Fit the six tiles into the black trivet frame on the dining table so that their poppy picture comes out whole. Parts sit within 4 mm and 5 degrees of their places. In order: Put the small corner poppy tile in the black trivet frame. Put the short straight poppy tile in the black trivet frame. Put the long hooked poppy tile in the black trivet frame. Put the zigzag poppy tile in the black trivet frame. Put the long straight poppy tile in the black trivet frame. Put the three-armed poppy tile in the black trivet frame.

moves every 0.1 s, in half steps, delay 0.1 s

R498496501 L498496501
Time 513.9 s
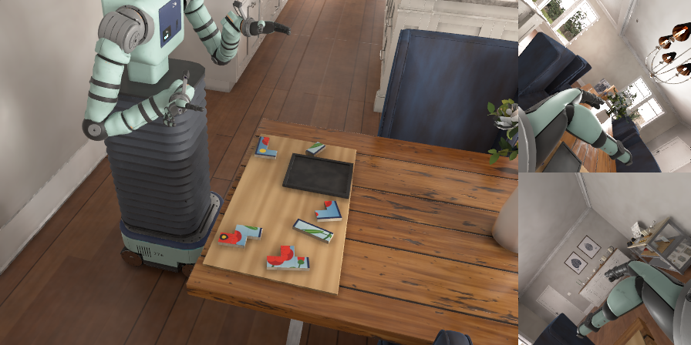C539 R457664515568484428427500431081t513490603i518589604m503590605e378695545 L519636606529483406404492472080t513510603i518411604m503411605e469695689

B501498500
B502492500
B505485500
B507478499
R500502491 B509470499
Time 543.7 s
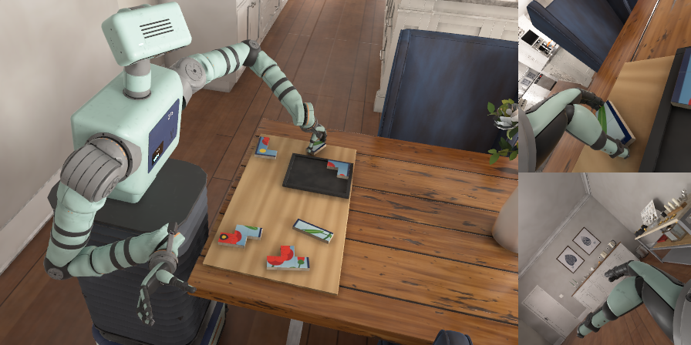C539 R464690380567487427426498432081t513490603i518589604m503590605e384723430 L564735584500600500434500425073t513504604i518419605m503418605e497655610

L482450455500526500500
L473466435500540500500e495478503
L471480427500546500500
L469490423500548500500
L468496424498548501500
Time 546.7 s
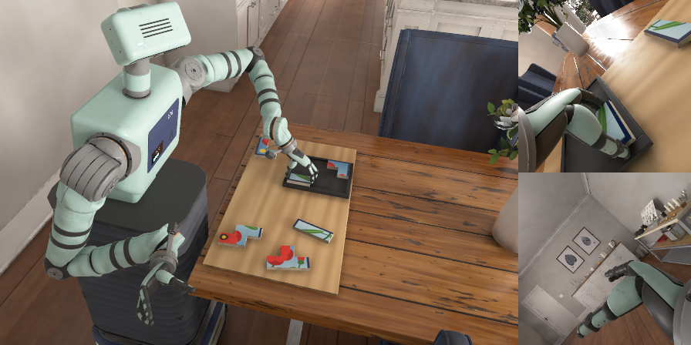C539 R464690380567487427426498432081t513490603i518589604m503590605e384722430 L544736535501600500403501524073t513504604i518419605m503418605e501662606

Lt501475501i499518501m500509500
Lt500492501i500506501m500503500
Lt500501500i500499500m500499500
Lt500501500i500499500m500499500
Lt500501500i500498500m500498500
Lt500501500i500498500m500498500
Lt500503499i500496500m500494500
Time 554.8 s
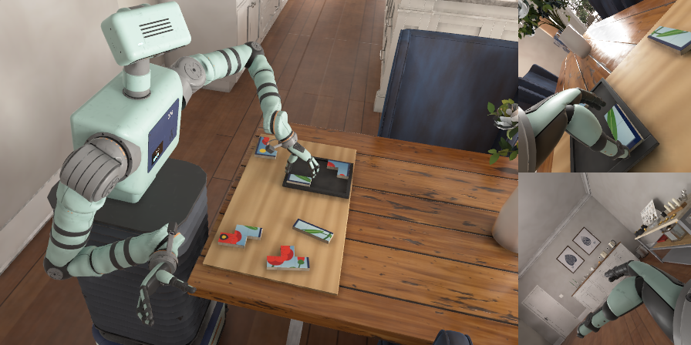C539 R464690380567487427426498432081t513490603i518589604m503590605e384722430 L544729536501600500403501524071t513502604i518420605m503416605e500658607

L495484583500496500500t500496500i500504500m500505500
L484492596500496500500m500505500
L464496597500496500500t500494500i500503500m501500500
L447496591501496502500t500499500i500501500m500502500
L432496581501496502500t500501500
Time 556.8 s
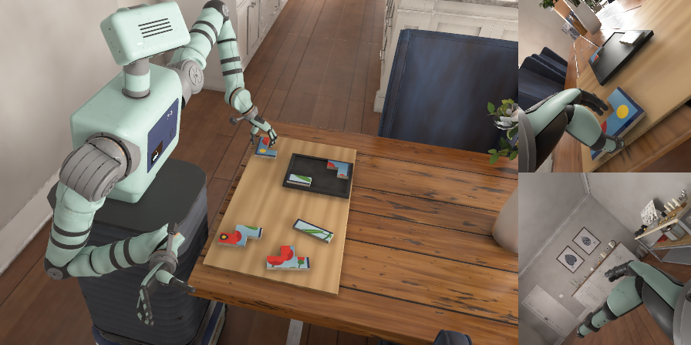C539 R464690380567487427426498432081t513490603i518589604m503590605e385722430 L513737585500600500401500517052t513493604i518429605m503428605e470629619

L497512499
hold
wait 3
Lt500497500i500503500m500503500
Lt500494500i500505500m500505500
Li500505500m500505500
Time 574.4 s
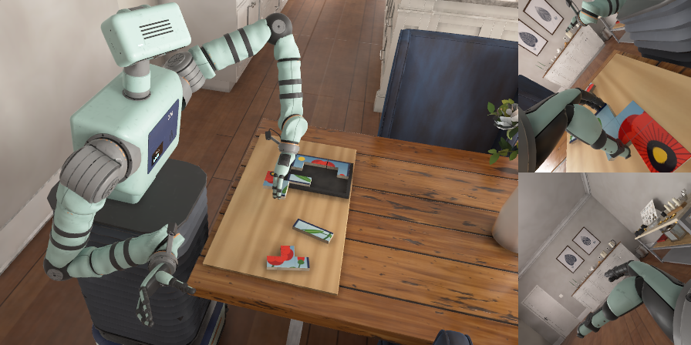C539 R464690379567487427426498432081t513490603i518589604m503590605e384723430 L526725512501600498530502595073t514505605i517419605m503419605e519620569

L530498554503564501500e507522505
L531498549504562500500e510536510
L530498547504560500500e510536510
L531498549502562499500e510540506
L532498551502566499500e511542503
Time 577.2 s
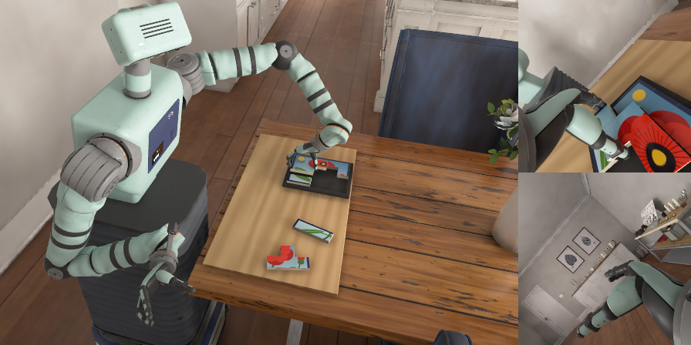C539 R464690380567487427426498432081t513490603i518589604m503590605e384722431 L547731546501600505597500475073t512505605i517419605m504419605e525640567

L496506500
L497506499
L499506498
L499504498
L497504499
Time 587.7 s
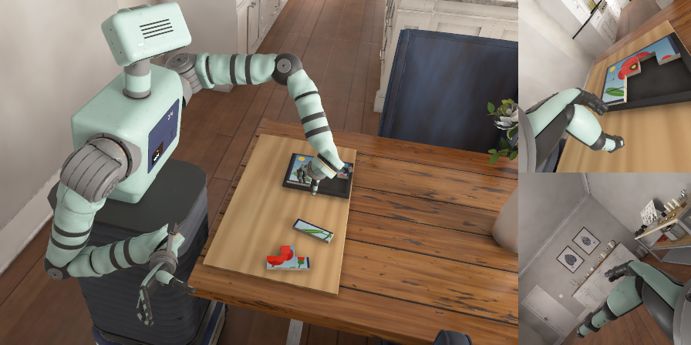C539 R464690379567487427426498432081t513490603i518589604m503590605e384722431 L549726510501600503531503405051t513492604i518429605m504428605e524636531

L503498430498554501500
L503498430498554501500
L504500432498556501500
L504504432497556499500
L503506435496554500500
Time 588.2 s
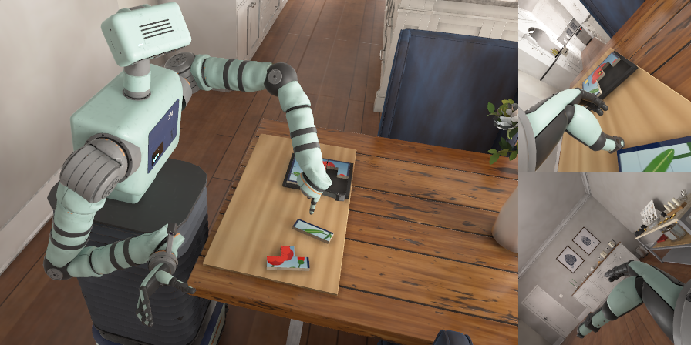C539 R464690379567487427426498432081t513490603i518589604m503590605e384722431 L550727490500600502478502402052t513493604i518429605m504428605e519636517

L501512444496546500500
L501516456497536499500
L501518472499524498500e497526486
L499516487497512499500e504524503
L499510498
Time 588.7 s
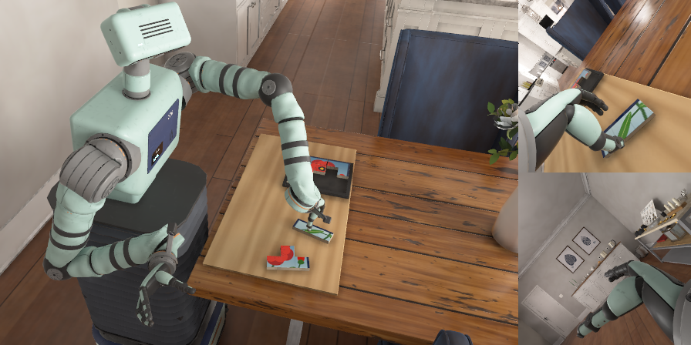C539 R464690379567487427426498432081t513490603i518589604m503590605e384722430 L550732479500600500450500413052t513493604i518429605m504428605e517641512

hold
hold
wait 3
L499496503
L500496504
hold
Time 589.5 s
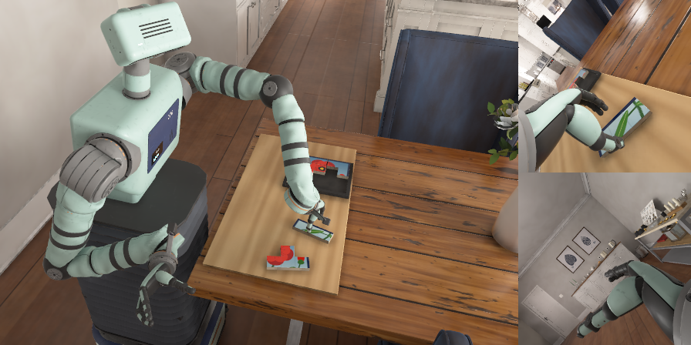C539 R464690379567487427426498432081t513490603i518589604m503590605e384722430 L551732479500600500450500413052t513493604i518429605m504428605e518641512

hold
hold
L499514503502500499500e501520502
L499530503e504540503
L497532504e503540501
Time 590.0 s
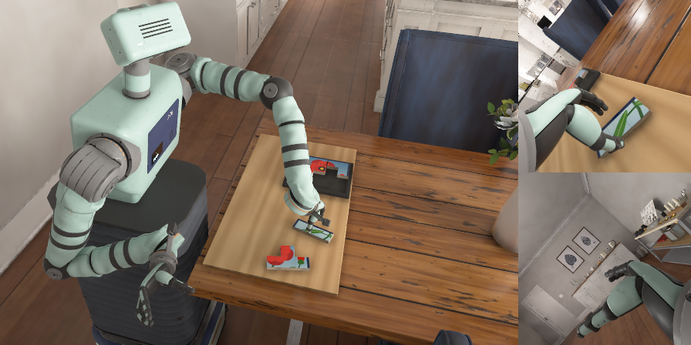C539 R464690379567487427426498432081t513490603i518589604m503590605e384722430 L551736479500600501450501413052t513493604i518429605m504428605e518645512

L497524504
L499512503
L498502501
hold
hold
Lt500497500i500503500m500503500
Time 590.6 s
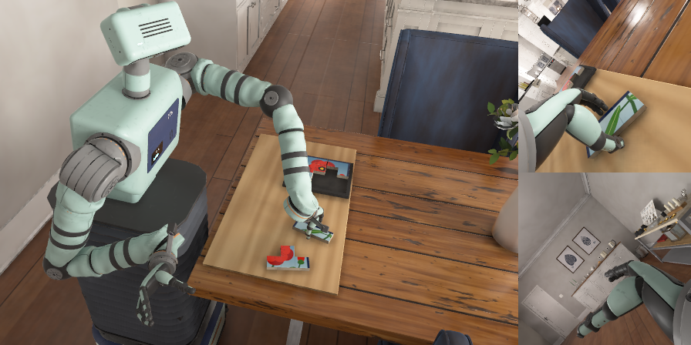C539 R464690379567487427426498432081t513490603i518589604m503590605e384722430 L551739479500600501450501413052t513493604i518429605m504428605e518649512

Lt500494500i500505500m500505500
Li500505500m500505500
Lt500495500i500505500m500505500
Lt500496500i500505500m500505500
Lt500496500i500505500m500505500
Lt500499500i500505500m500505500
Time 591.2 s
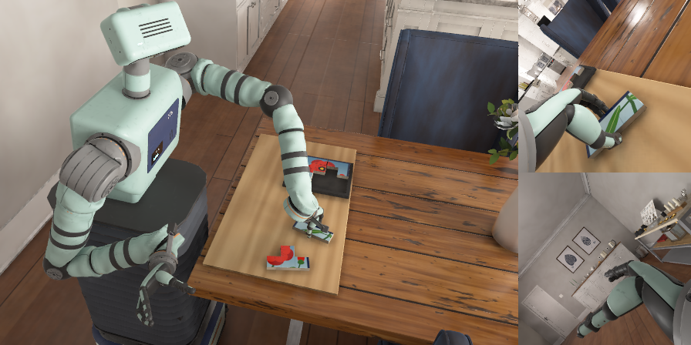C539 R464690379567487427426498432081t513490603i518589604m503590605e384722430 L551739479500600500450501413038t513486604i517436605m504436605e518649512

Li500501500m500501500
Lt501488498i500507499m500503499
Lt502476495i500513497m500506498
Lt503470491i500518495m500509497
hold
Lt502470490i499520494m500512496
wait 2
L499480503
L500462504498496501500
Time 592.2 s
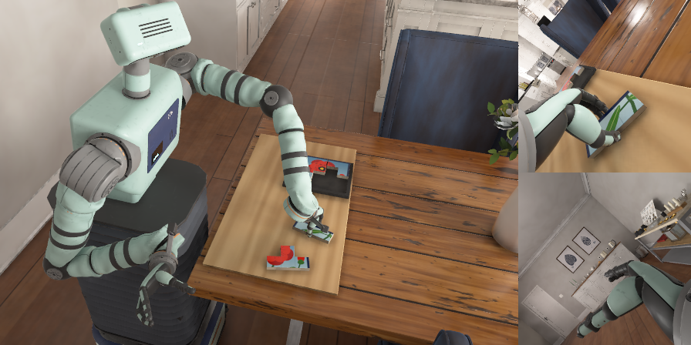C539 R464690379567487427426498432081t513490603i518589604m503590605e384722430 L551739479500600500450501413033t513484604i518438605m503438605e518649512

L501450511498484501500
L503444519501470502500
L507456526501452502500
L511472533500438500500
L510484535500434500500
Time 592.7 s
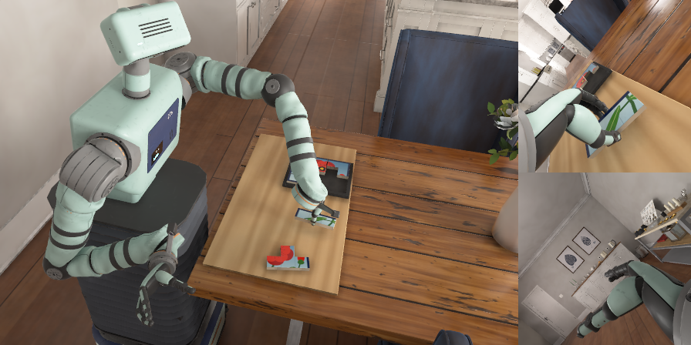C539 R464690379567487427426498432081t513490603i518589604m503590605e384722430 L552728483500600500477500403033t513484604i517438605m503438605e519643515

L510488535500434500500
L510492535500434500500
L510494535500434500500
L509494536500434500500
L509494536500434500500
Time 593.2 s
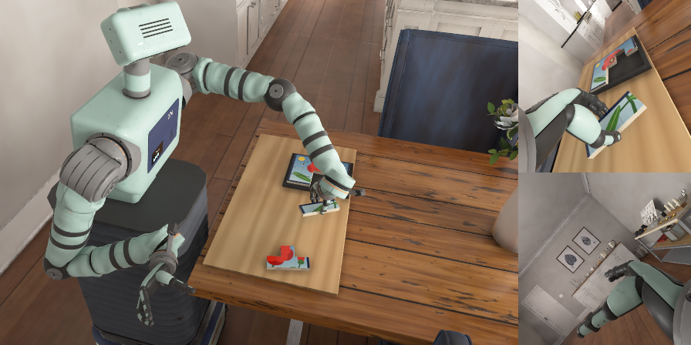C539 R464690379567487427426498432081t513490603i518589604m503590605e384722430 L556726493500600499540500408033t513484604i517438605m503438605e521649519

L510496535500434500500
L511496537500434500500
L510496538500434500500
L510496538500434500500
L509498536500434500500
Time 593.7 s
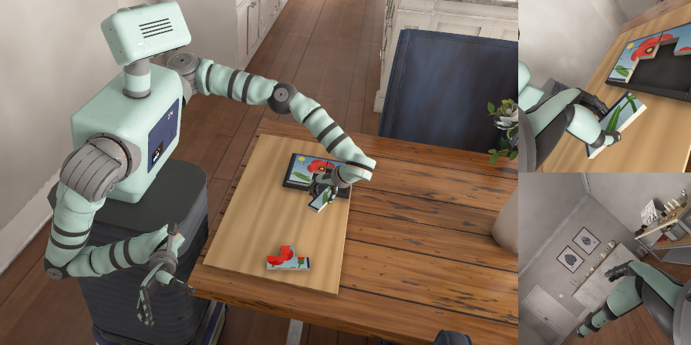C539 R464690379567487427426498432081t513490603i518589604m503590605e384722430 L559726502500600500587500450033t513484604i517438605m503438605e524655528

L508498535500434500500
L509496536500434500500
L509496536500432500500
L509496536500434500500
L508496535500436500500
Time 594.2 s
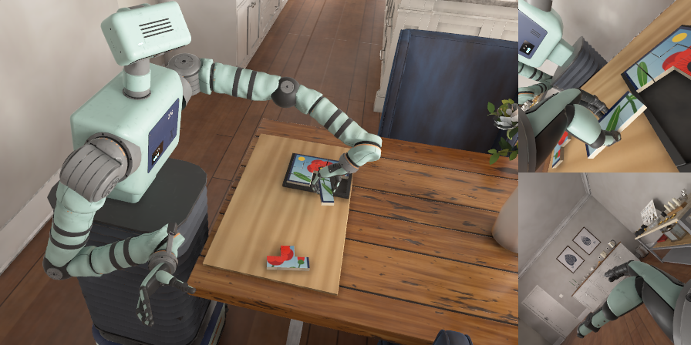C539 R464690379567487427426498432081t513490603i518589604m503590605e384722430 L563726511500600500599500512033t513484604i517438605m503438605e527656545

L508496535500434500500
L509496536497432499500
L509498536497434499500
L509500534500434500500
L508502532500434500500
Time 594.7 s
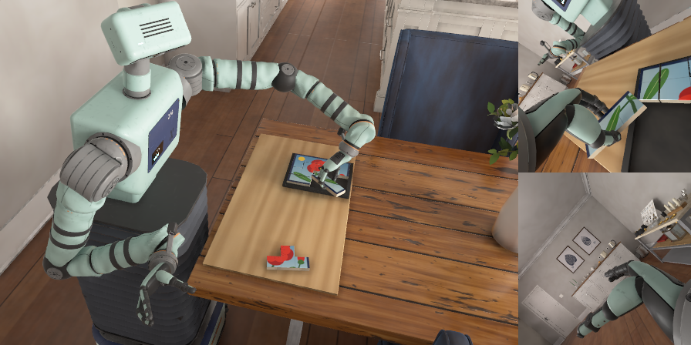C539 R464690379567487427426498432081t513490603i518589604m503590605e384722430 L566726520500600500577500564033t513484604i517438605m503438605e526655563

L508502532499436498500
L506504528499444498500
L505508522499456498500
L503510514500472500500
L499510507500484500500
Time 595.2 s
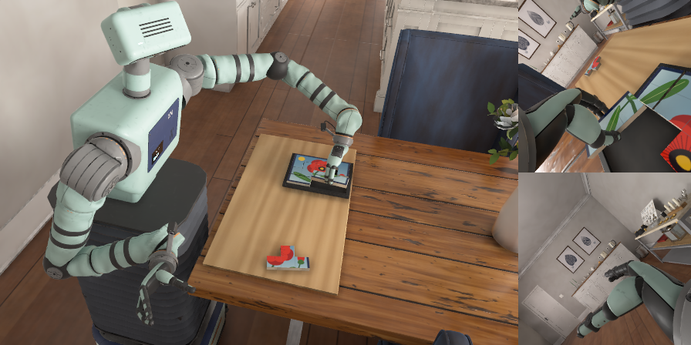C539 R464690380567487427426498432081t513490603i518589604m503590605e384722430 L569729529500600500529500596033t513484604i517438605m503438605e520655581

L499504503499492498500
L498498501
hold
hold
hold
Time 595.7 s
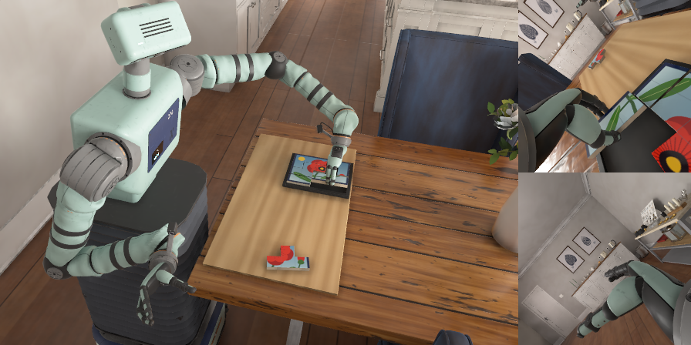C539 R464690380567487427426498432081t513490603i518589604m503590605e384722430 L569730529500600500524500597033t513484604i517438605m503438605e519655582

hold
L496496497
L495496496
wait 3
L499502498497502504500
L499508498496502505500
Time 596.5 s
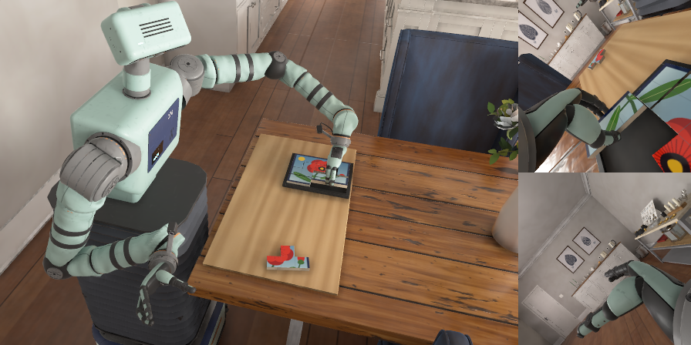C539 R464690380567487427426498432081t513490603i518589604m503590605e384722430 L569731529500600500525500597033t513484604i517438605m503438605e520656582

L498510501
L498508501
L496504500
L496504500
L496504500
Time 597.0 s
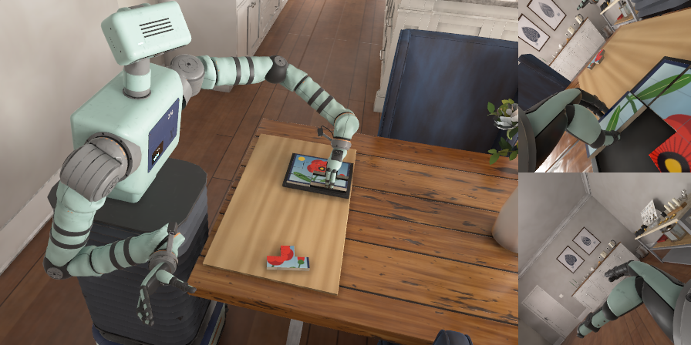C539 R464690380567487427426498432081t513490603i518589604m503590605e384722430 L569734529498600498525502597033t513484604i517438605m503438605e520658581

L497504499
L498500496
L499498494
hold
hold
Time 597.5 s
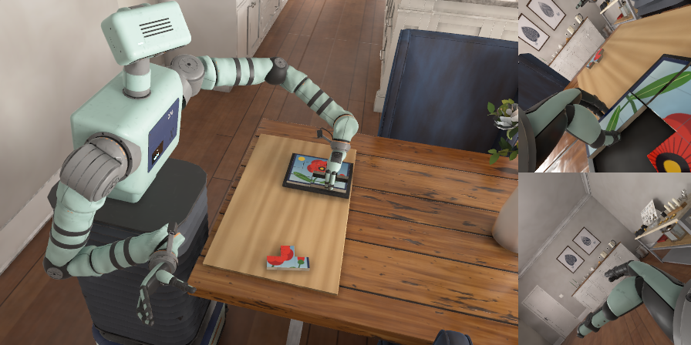C539 R464690380567487427426498432081t513490603i518589604m503590605e384722430 L569735528498600498525502597033t513484604i517438605m503438605e520659580

hold
hold
L498496501
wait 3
Lt501485497i500510498m500506499
Lt500499500i500501500m500501500
Lt500501500i500499500m500499500
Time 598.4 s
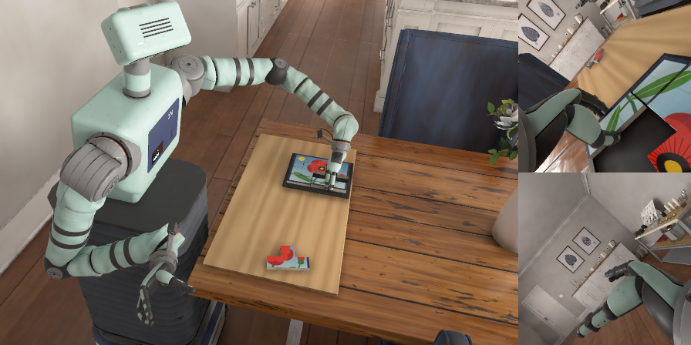C539 R464690380567487427426498432081t513490603i518589604m503590605e384722430 L569735528498600498525502597034t512485605i518438605m503437605e520659580

Lt500501500i500498500m500498500
Lt500501500i500498500m500498500
Lt500502500i500497500m500497500
Lt500508500i500492500m500492500
Lt500506500i500494500m500494500
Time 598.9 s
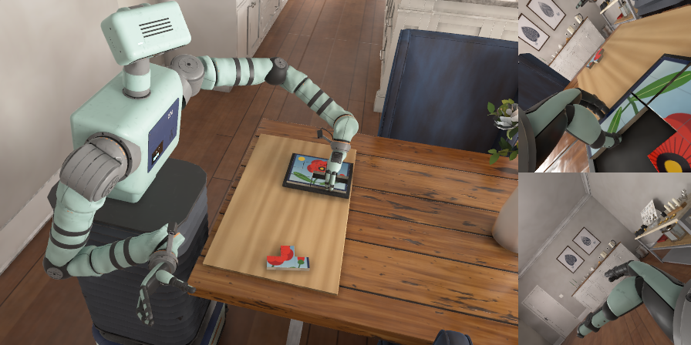C539 R464690380567487427426498432081t513490603i518589604m503590605e384722430 L569735528498600498525502597040t512488605i518434605m503434605e520659580

hold
Lt500501500
hold
Lt500499500
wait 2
L497480499t500506500i500494500m500494500
L494464494t500512500i500488500m500488500
L485460472500498500500t500516499i500485500m500484500
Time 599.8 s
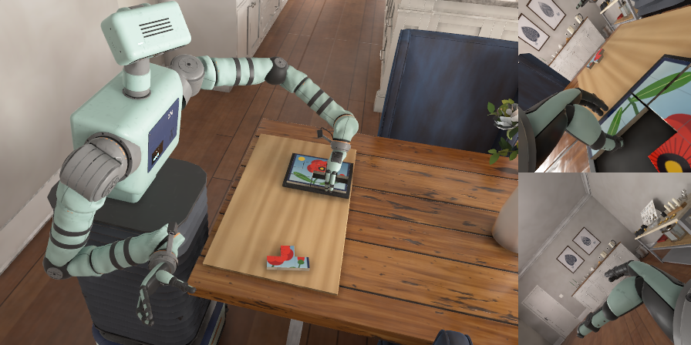C539 R464690380567487427426498432081t513490603i518589604m503590605e384722430 L569733528498600498525502597056t512495605i518426606m503426606e520657581

L473462451501494502500t501513498i500488499m500487500
L460474428502494499500i500493498
L455484413500492500500
L452490405500492500500
L450494404500492500500t500501500
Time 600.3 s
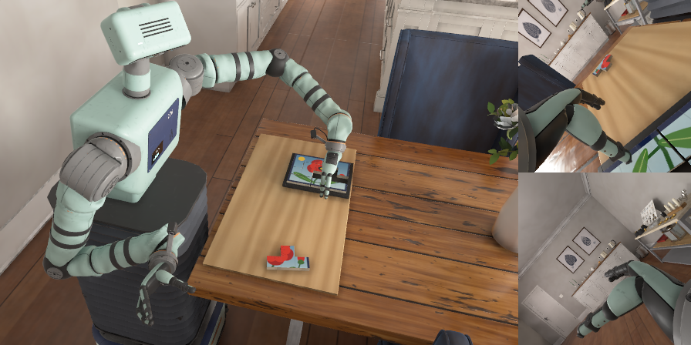C539 R464690380567487427426498432081t513490603i518589604m503590605e384722430 L560726511498600499519501598080t513510603i518414605m503411606e521652579

L451494406500492500500
L451494406500492500500
L451496406499492498500
L452498408499492498500
L450498409500492500500e515476423
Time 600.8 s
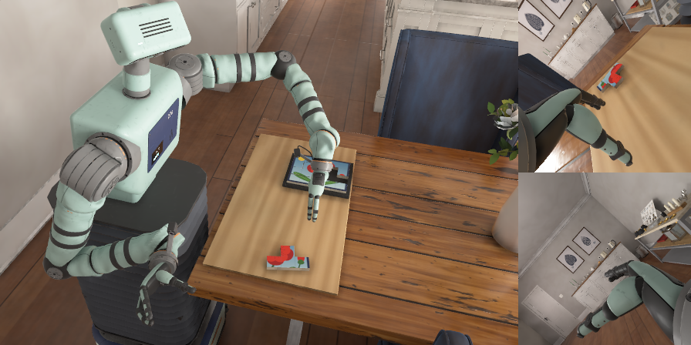C539 R464690379567487427426498432081t513490603i518589604m503590605e384722431 L547726485499600500512500599080t513511603i518414605m503411606e526647564

L451498406500490500500e511470412
L451502406500490500500e505472401
L451506411500492500500e497474399
L459510425499494498500e491480409
L468514442499494498500
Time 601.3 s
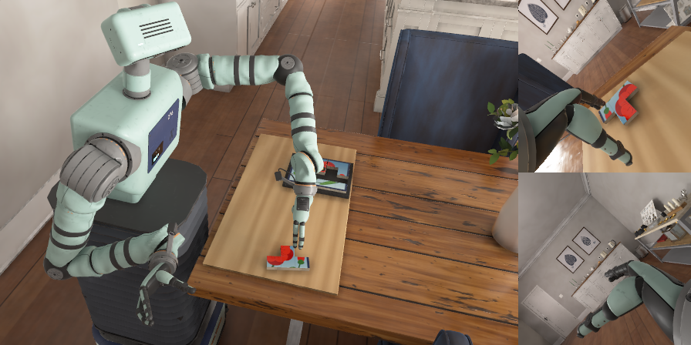C539 R464690379567487427426498432081t513490603i518589604m503590605e384722431 L534728460499600500504500600080t513511603i518414605m503411606e526640538

L480516463
L489516483
L495510496
hold
hold
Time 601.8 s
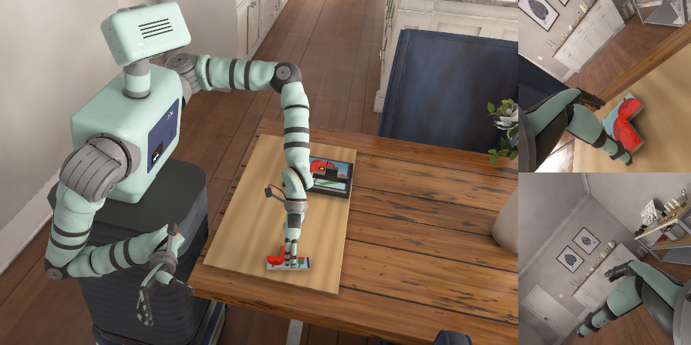C539 R464690379567487427426498432081t513490603i518589604m503590605e384722431 L530732452499600500502500600080t513511603i518414605m503411606e525641530

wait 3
L498496505
hold
hold
L498498501
hold
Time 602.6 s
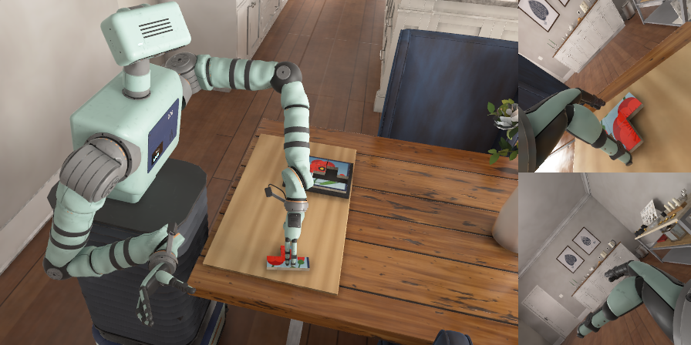C539 R464690379567487427426498432081t513490603i518589604m503590605e384722430 L530732453499600500502500600080t513511603i518414605m503411606e525640531

L498500501
L498514501e496502484
L496528502499498498500e495506478
L498528501e498516483
L498522501e500520491
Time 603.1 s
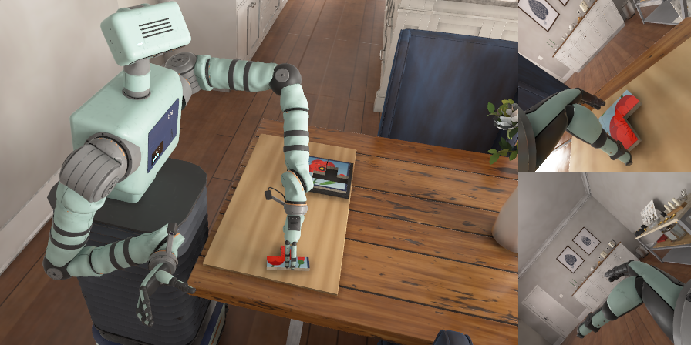C539 R464690379567487427426498432081t513490603i518589604m503590605e384722431 L530737453500600500501500600080t513511603i518414605m503411606e524642527

L499512503e500514496
Le500506500
hold
Li500496499
Lt500497501i500498500m500502500
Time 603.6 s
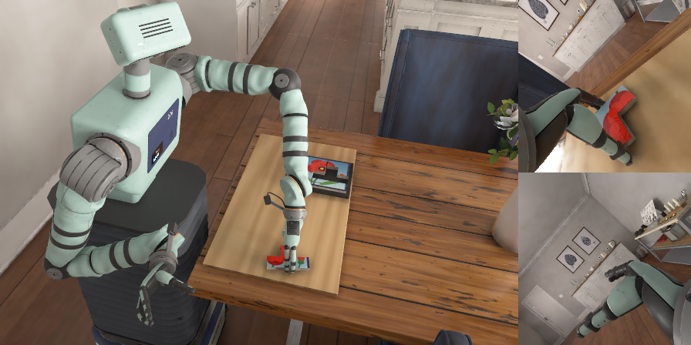C539 R464690379567487427426498432081t513490603i518589604m503590605e384722431 L530739453500600500501500600080t513511603i518414605m503411606e524643527

Lt500495502m500504500
hold
Lt500495501m500504500
Lt500495500m500504500
Lt499500500m500504500
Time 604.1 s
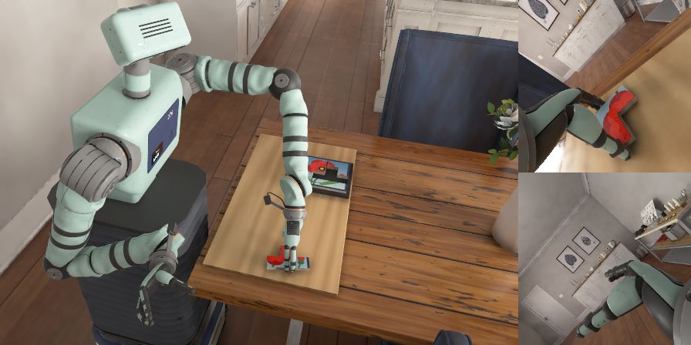C539 R464690379567487427426498432081t513490603i518589604m503590605e384722430 L530739453500600500501500600078t513505605i518414605m503416606e524643527

Lt500495501i500502501m500501500
Lt500482502i500510502m500505500
Lt501469501i500518503m500509500
Lt501467500i500519503m500511500
Lt501467499i499519502m500512500
Li499520502
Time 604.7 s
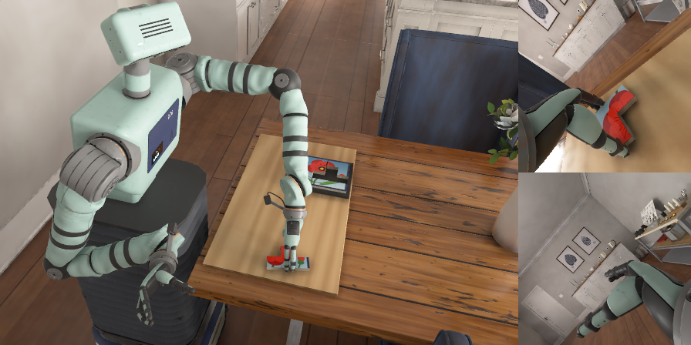C539 R464690379567487427426498432081t513490603i518589604m503590605e384722431 L530739453500600500501500600074t513503605i518416606m503416605e524643527

hold
hold
L498482501502500499500
L500464504
L504450516500502500500
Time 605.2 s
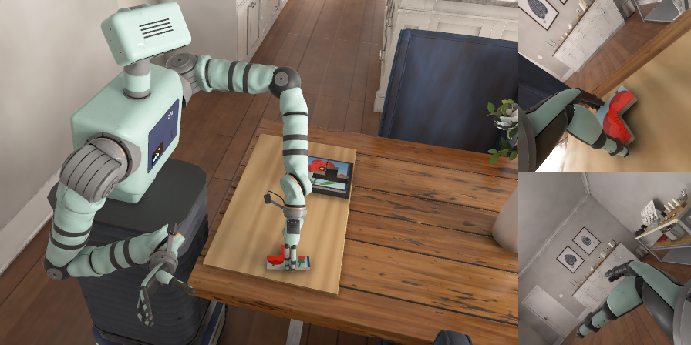C539 R464690379567487427426498432081t513490603i518589604m503590605e384722431 L530736453500600501501499600073t513503605i517416606m503416605e524640527

L511442533
L523452558500504500500
L534470579500506500500
L541484591500506500500
L541490596501508502500
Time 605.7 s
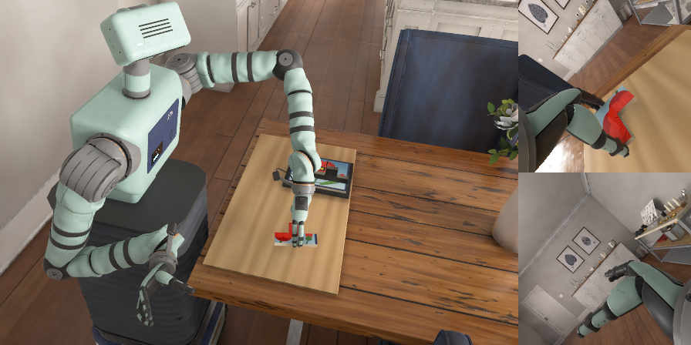C539 R464690379567487427426498432081t513490603i518589604m503590605e384722430 L538726469501600500505500600073t513502605i517416606m503416605e526637548

L539492595501508502500
L540494594500506500500
L539496592500506500500
L538498591500506500500
L540498590500506500500
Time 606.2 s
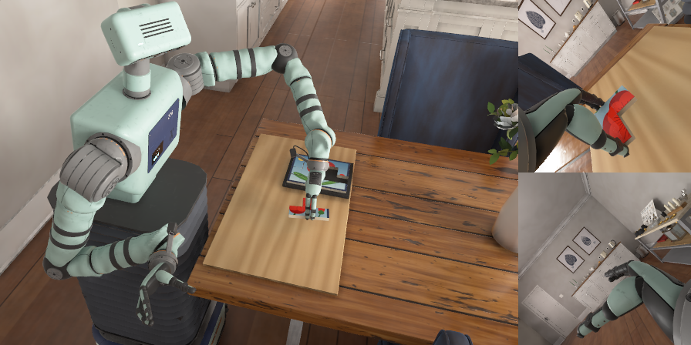C539 R464690379567487427426498432081t513490603i518589604m503590605e384722430 L549726495501600500512500599073t513502605i517416606m503416605e524644571

L539496588501506502500
L540496590503508501500
L542498593502508499500
L541498591500506500500
L537500587500506500500
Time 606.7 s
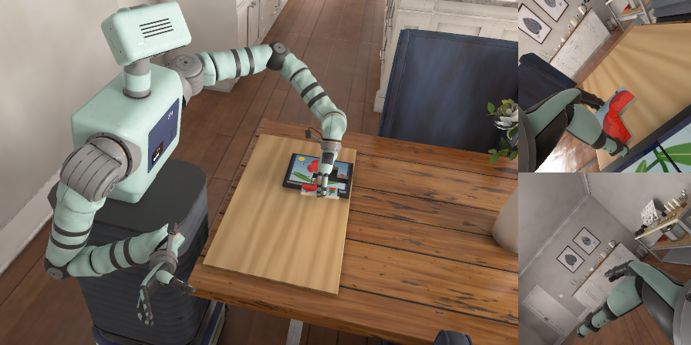C539 R464690380567487427426498432081t513490603i518589604m503590605e384722430 L561726520500600500519500598073t513502605i517416606m503416605e519648583

L538500586502506499500
L539502588502506499500
L532506574500506500500
L525510557
L516512537502502499500
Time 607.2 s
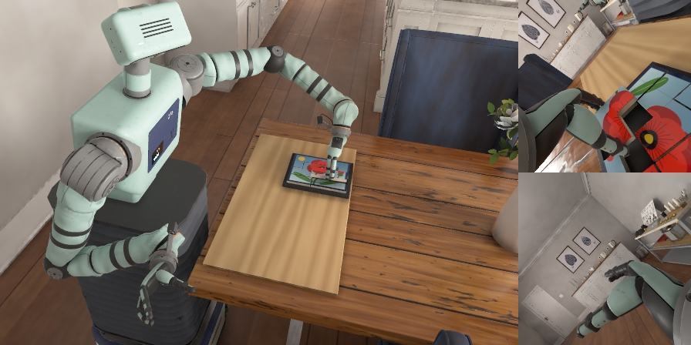C539 R464690380567487427426498432081t513490603i518589604m503590605e384722430 L570728539500600499524501597073t513502605i517416606m503416605e518651586

L508510518
L501504506
L498498501
hold
hold
hold
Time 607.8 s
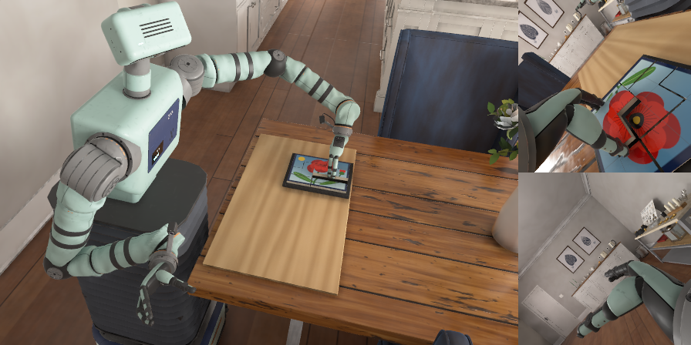C539 R464690380567487427426498432081t513490603i518589604m503590605e384722430 L572730544500600500524500597073t513502605i517416606m503416605e518654584

hold
L498494496
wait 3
L496500497501502502500
L498506496500502504500
L499506498
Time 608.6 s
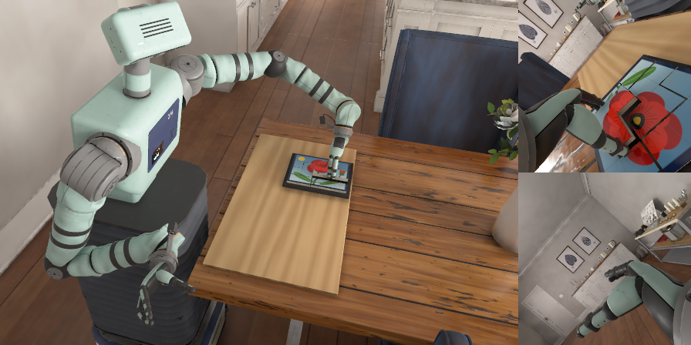C539 R464690380567487427426498432081t513490603i518589604m503590605e384722431 L572731543499600500525500597073t513502605i517416606m503416605e519656583

L497504499
L497502499
L497502499
L495500498
hold
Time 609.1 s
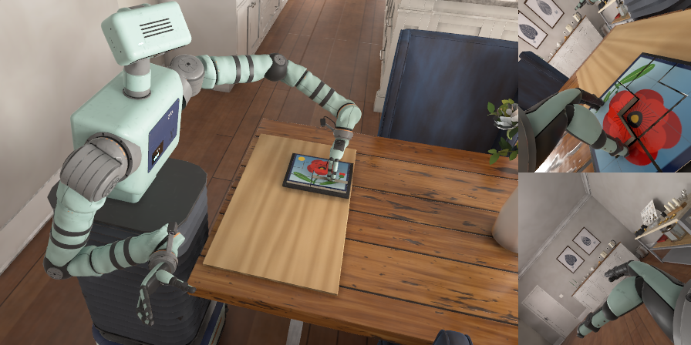C539 R464690380567487427426498432081t513490603i518589604m503590605e384722431 L572733543498600500525500597073t513502605i517416606m503416605e519657582

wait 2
L497496499t500484501i500509502m501506500
Lt499500500i500501500m500501500
Lt500501500i500499500m500499500
Lt500501500i500499500m500498500
Lt500501500i500498499m500497500
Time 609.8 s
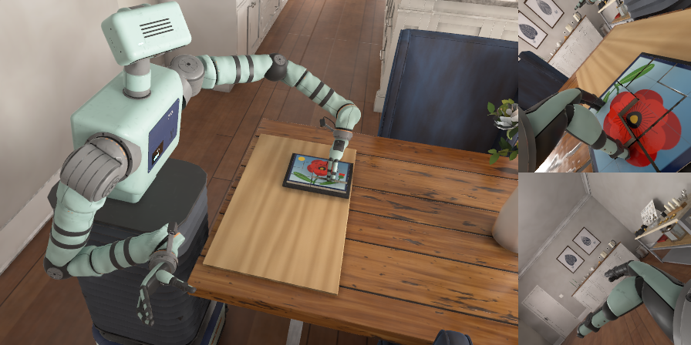C539 R464690380567487427426498432081t513490603i518589604m503590605e384722430 L572733543498600500525500597077t513505605i517415606m503416605e519657582

Lt500504499i500497499m500495500
Lt500505499i500497499
hold
Li500497499
Lt500501500
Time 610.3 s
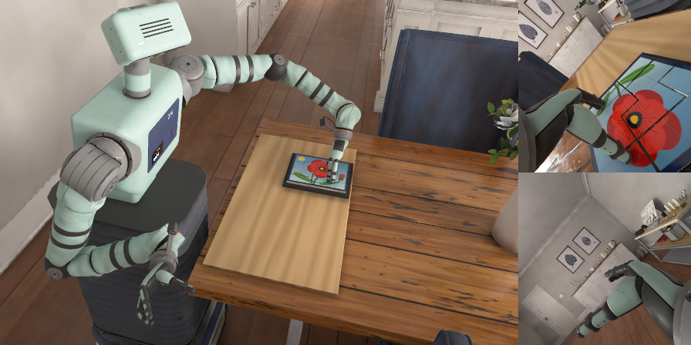C539 R464690380567487427426498432081t513490603i518589604m503590605e384722430 L572733543498600500525500597080t513510604i517412605m503411605e519657582

hold
hold
L498482501
L498466505501500497500
L503456519503496494500
L510454535505490488500
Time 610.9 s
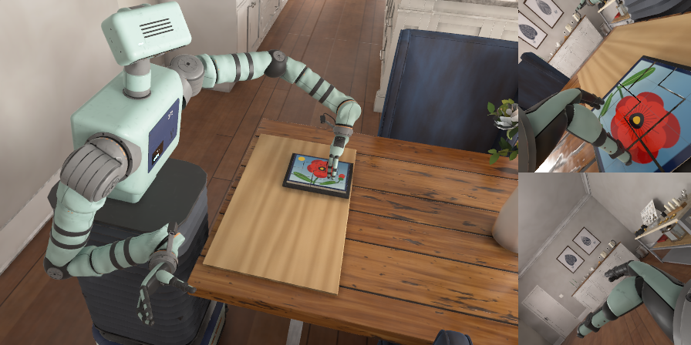C539 R464690380567487427426498432081t513490603i518589604m503590605e384722431 L573728545501600502524498597080t513510603i517411604m503411605e518653585

L515460556506484481500
L522466573507482476500
L525472580508480473500
L525474580507480471500
L525474578508480468500
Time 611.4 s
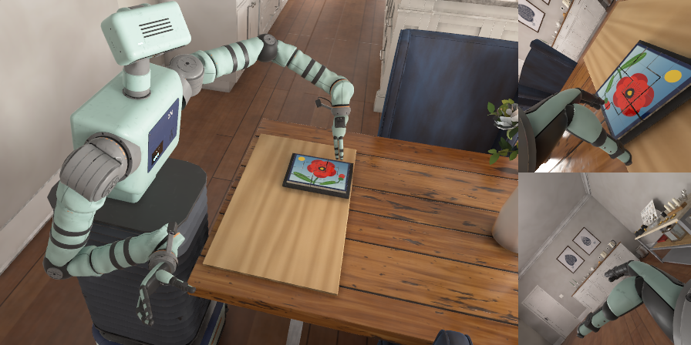C539 R464690380567487427426498432081t513490603i518589604m503590605e384722430 L579720562520598509507490599080t513510603i517411604m503411605e511646595

L524476576508480468500
L524474576507482467500
L524472576505482463500
L524472576505482463500
L523470572505484463500
